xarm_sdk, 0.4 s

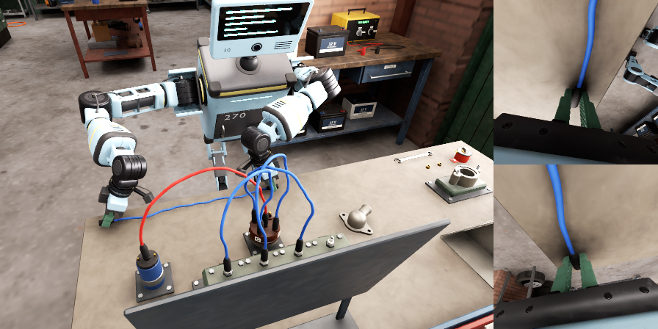R 506 -565 15, 0 -51 -86, 100 0 0, 15. L 505 -29 15, 1 31 -95, -100 1 -1, 16. Camera 1239 -351 717, -76 24 -61, 30 96 0
right.set_servo_cartesian([505.9, -565.1, 15.4, 180.0, 30.5, 89.8])
right.set_gripper_position(118)
left.set_servo_cartesian([504.8, -28.8, 14.6, -179.7, 17.9, -90.4])
left.set_gripper_position(120)

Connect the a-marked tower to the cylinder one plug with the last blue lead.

right.set_servo_cartesian([506.1, -556.9, 46.5, 180.1, 14.9, 89.6])
right.set_gripper_position(3)
left.set_servo_cartesian([505.6, -27.0, 43.9, -179.6, 3.7, -90.4])
left.set_gripper_position(2)
